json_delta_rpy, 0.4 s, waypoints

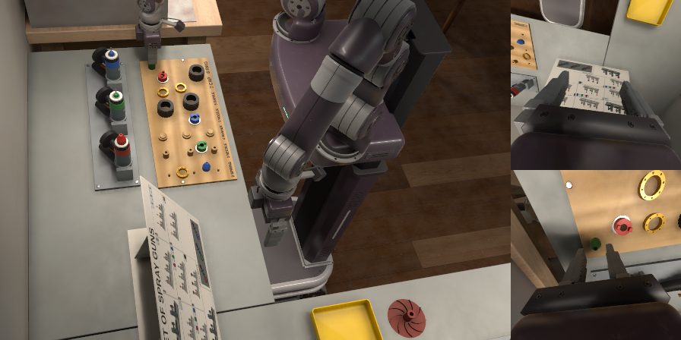R 421 -421 55, 0 0 -100, 0 100 0, 38. L 283 364 358, 0 1 -100, 0 100 1, 94. Base. Camera 563 840 1315, -25 -51 -82, -96 22 15

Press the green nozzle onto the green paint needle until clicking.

{"right": {"position": {"x": -0.1, "y": 0.4, "z": -5.8}, "rotation": {"roll": -0.1, "pitch": -0.1, "yaw": -0.1}}, "left": {"position": {"x": 0.0, "y": -0.3, "z": 0.1}}, "base": {"forward": -0.2, "left": -0.2, "turn_left": 0.0}}
